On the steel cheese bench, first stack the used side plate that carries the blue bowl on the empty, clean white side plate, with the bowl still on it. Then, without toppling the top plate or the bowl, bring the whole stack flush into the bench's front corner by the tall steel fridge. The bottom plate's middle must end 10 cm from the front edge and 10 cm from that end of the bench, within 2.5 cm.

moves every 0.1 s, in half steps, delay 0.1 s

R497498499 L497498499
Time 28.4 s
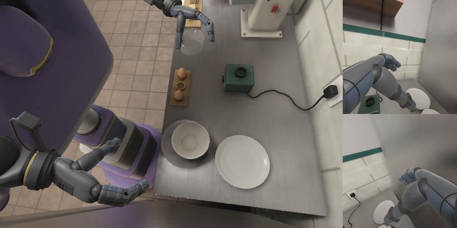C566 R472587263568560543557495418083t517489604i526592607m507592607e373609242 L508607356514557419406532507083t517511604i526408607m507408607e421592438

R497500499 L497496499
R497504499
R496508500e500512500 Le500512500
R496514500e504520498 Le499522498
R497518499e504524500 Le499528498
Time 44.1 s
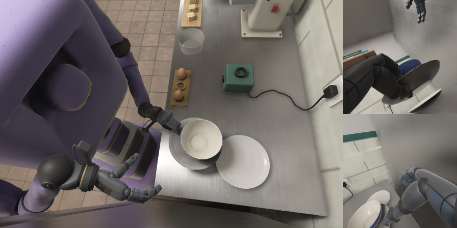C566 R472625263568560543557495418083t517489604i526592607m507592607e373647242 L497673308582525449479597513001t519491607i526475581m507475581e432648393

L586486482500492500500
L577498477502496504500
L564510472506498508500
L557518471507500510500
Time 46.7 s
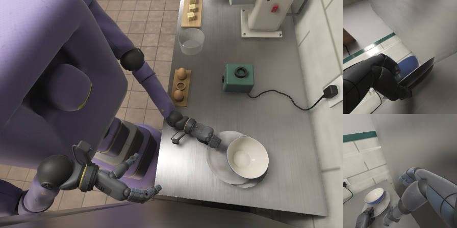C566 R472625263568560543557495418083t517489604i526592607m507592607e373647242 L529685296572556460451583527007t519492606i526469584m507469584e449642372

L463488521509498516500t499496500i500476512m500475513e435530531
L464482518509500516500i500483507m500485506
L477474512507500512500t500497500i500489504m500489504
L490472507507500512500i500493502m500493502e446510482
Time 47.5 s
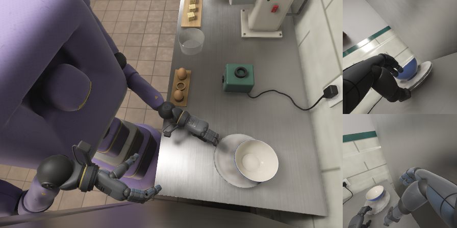C566 R472625263568560543557495418083t517489604i526592607m507592607e373647242 L523679299562571466438571534044t517490605i526431606m507431606e430649374

L530510484
L527508486
L519506489
L514504492
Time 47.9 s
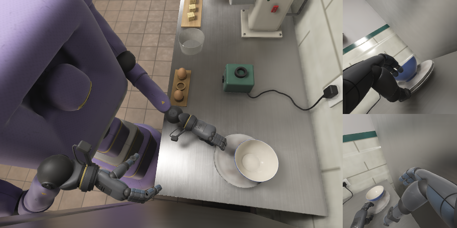C566 R472625263568560543557495418083t517489604i526592607m507592607e373647242 L530681296562570466438571534044t517490605i526431606m507431606e440646372

L513502494
L507500497
hold
hold
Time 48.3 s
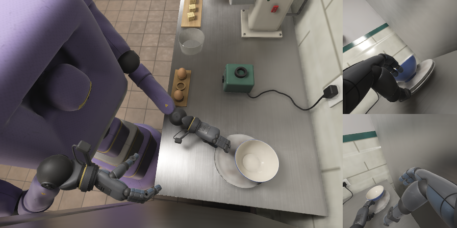C566 R472625263568560543557495418083t517489604i526592607m507592607e373647242 L533682294562570466438571534044t517490605i526431606m507431606e444644370

L496496502500502500500
hold
Lt500494500i500505500m500505500
L487494506501500502500
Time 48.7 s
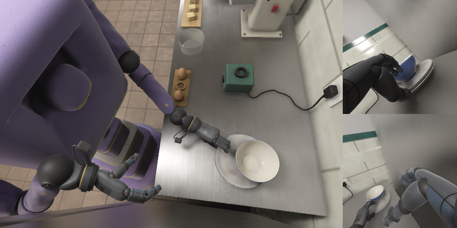C566 R472625263568560543557495418083t517489604i526592607m507592607e373647242 L532682294562570466439571535043t517490605i526431606m507431606e444644371

L477492508502498504500t500494500i500505500m500505500e472512506
L479494498504496509500t500496500i500504500m500504500e477508493
L489496485507496516500t500496500m500501500e495498483
L492498477511496519500t500499500i500501500m500501500e515492485
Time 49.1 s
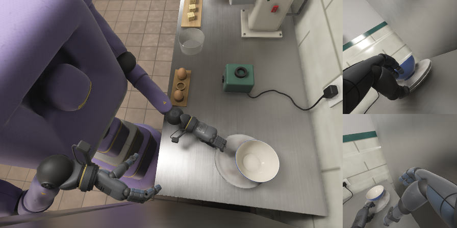C566 R472625263568560543557495418083t517489604i526592607m507592607e373647242 L529682294559574468434567535031t517483605i526437606m507437606e440645371

L494502472513494525500t500491498i500507498m500504499e531486486
L493508468516494530500t499500500i500501500m500501500e538480477
L491508465517494534500e543472468
L489508465516494532500t500503501e546466465
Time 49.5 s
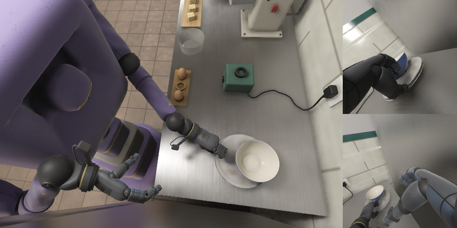C566 R472625263568560543557495418083t517489604i526592607m507592607e373647242 L528684288544587479421549538024t517479605i526440606m507440606e445643367

L493512475510496524500e538470472
L498520490506498513500i500499500m500499500e529478483
L502524499e519486489
L503520503e514490492
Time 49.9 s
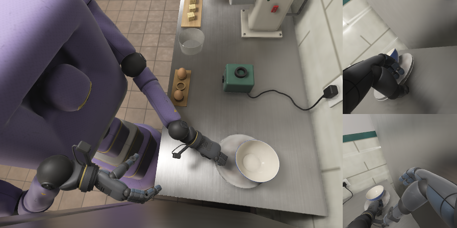C566 R472625263568560543557495418083t517489604i526592607m507592607e373647242 L526688284531594487414534538028t517482606i526438606m507438606e453637361

L496512502e507494497
L487508501e502500504
L472506501e493508510
L459506501501502502500
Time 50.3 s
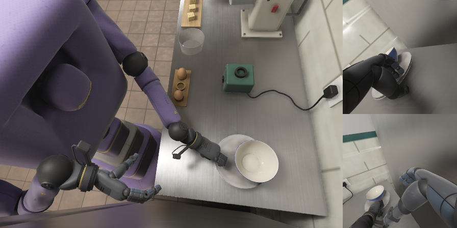C566 R472625263568560543557495418083t517489604i526592607m507592607e373647242 L526689283532594486415535538029t517482606i526436606m507436606e454636361

L445506498501504502500
L431506498i500502500
L421506493501504502500i500503500
L416506493503506501500
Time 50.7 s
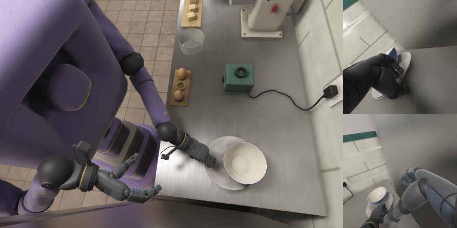C566 R472625263568560543557495418083t517489604i526592607m507592607e373647242 L514689282531594485415535540030t517482606i526436606m507436606e449640365

L416504493
L417504495501504502500i500504500
L417504495501504502500i500504501e463516514
L415504496501504502500
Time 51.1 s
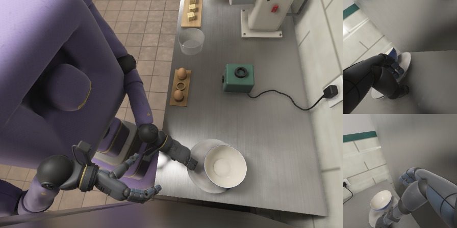C566 R472625263568560543557495418083t517489604i526592607m507592607e373647242 L497689280531594484417535543029t517482606i526437606m507437606e440645368

L414506494501506502500
L416506493
L419504494503504501500
L423504495503504501500
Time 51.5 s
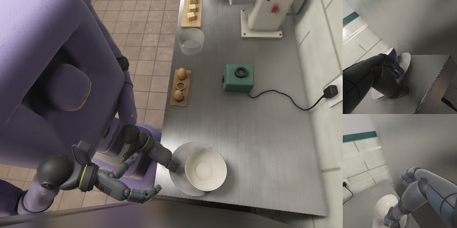C566 R472625263568560543557495418083t517489604i526592607m507592607e373647242 L480689278530594483418535545029t517482606i526437607m507437607e432648370

L433504497503504501500e480504504
L445504498i500503500e500500504
L463506501501502502500e503500503
L477504502e498502501
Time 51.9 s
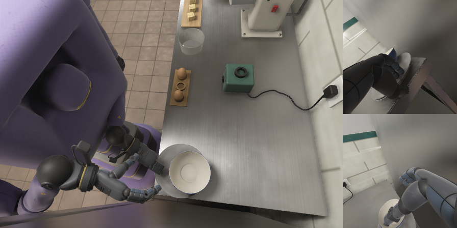C566 R472625263568560543557495418083t517489604i526592607m507592607e373647242 L467689277530594482419535548028t517482606i526438607m507438607e427649371

L490498502i500503500
L497488503502500499500
L500470504498500495500
L497454503493500488500i500501500
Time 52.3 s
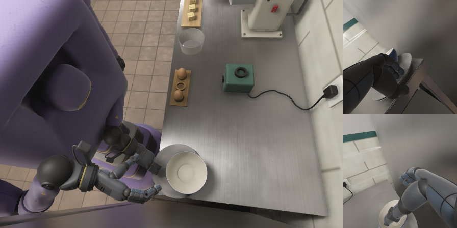C566 R472625263568560543557495418083t517489604i526592607m507592607e373647242 L466688277530594482420535548027t517482606i526439607m507439607e427649371

L493456503491500484500i500499500m500499500
L492468501493500488500
L494482501495500493500
hold
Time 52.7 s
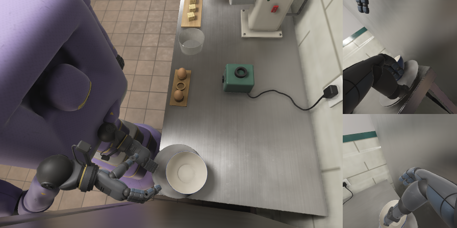C566 R472625263568560543557495418083t517489604i526592607m507592607e373647242 L465680277538590477423544546028t517482606i526438607m507438607e426649373

L498496501
hold
Lt500504500i500497500m500497500
L501494506499502498500t500515500i500485500m500485500
L504490514499504498500t500524500i500473500m500474500
L508482527499508498500t500523499i500475500m500475500
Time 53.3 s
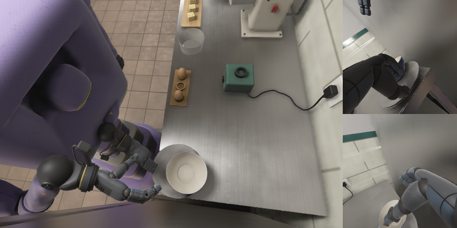C566 R472625263568560543557495418083t517489604i526592607m507592607e373647242 L465680277539589476424546546037t517486606i526433607m507433607e426649374

L513472540497514497500t500516498
L518460555496520495500t500508498e541494578
L521452567495522493500e552484593
L522448574495524493500
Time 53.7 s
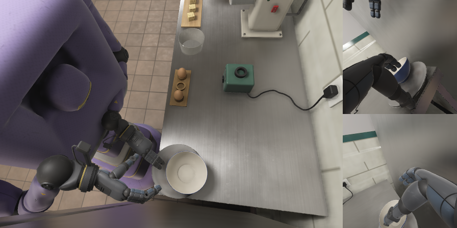C566 R472625263568560543557495418083t517489604i526592607m507592607e373647242 L468674284538588471430548553083t517510605i526409607m507409607e431649385

L523448573496526495500
L521454563496522495500
L516462550496518495500
L511472535497512497500
